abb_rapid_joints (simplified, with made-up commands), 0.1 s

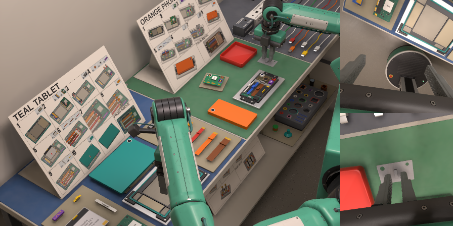R joints -19 79 28 105 -98 100 -66, 433 -605 27, 1 -1 -100, -97 26 -1, 17. L joints 111 51 -86 109 -70 104 -119, 511 245 227, 0 0 -100, 0 -100 0, 110. Torso joints 502. Base. Camera 137 1173 1318, 28 -70 -66, -94 -34 -4
T_ROB_R: MoveAbsJ [-19.2,79.5,27.6,104.6,-98.2,99.7,-65.6], v10, fine, tool0;
T_ROB_R: g_MoveTo 16.8;
T_ROB_L: MoveAbsJ [111.4,51.1,-86.4,109.1,-70.4,104.4,-119.1], v10, fine, tool0;
T_ROB_L: g_MoveTo 110.0;
Set_torso [501.9];
Set_base [0.0,0.0,0.0];

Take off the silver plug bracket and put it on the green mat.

T_ROB_R: MoveAbsJ [-18.0,80.6,28.4,107.6,-96.2,101.8,-62.1], v150, fine, tool0;
Set_base [0.0,0.2,0.0];
